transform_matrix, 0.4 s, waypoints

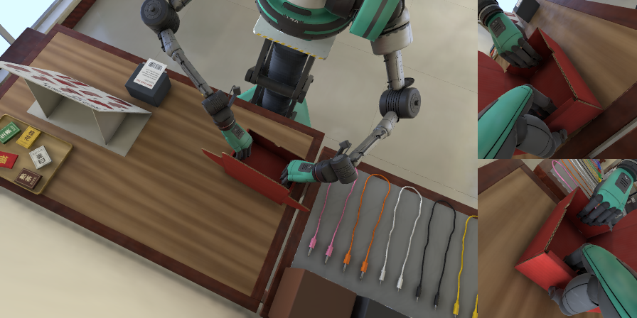R 474 -11 33, 17 -5 -98, 13 99 -3, 3, tips 15 40 122, 19 57 124, 4 58 124, -12 59 121, -28 58 109. L 497 208 45, 19 6 -98, 7 99 8, 5, tips 15 -36 123, 20 -56 124, 5 -56 125, -12 -57 120, -28 -59 108. Base. Camera 822 120 975, -32 -11 -94, -42 91 3
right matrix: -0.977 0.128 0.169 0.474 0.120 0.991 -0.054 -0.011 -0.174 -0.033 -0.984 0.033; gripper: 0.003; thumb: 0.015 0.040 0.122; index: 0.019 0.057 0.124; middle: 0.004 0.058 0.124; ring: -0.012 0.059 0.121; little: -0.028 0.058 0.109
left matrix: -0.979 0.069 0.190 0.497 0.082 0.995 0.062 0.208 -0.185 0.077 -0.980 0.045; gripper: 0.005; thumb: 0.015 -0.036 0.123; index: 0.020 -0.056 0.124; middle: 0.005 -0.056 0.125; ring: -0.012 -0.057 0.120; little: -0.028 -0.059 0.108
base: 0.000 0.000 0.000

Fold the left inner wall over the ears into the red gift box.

right matrix: -0.978 0.132 0.159 0.474 0.124 0.990 -0.062 -0.013 -0.165 -0.041 -0.985 0.025; gripper: 0.000; thumb: 0.020 0.073 0.102; index: 0.020 0.037 0.114; middle: 0.005 0.050 0.121; ring: -0.011 0.053 0.119; little: -0.027 0.057 0.109
left matrix: -0.981 0.069 0.182 0.499 0.082 0.995 0.065 0.209 -0.177 0.079 -0.981 0.042; gripper: 0.013; thumb: 0.014 -0.030 0.123; index: 0.020 -0.062 0.125; middle: 0.005 -0.063 0.125; ring: -0.012 -0.064 0.121; little: -0.028 -0.065 0.108
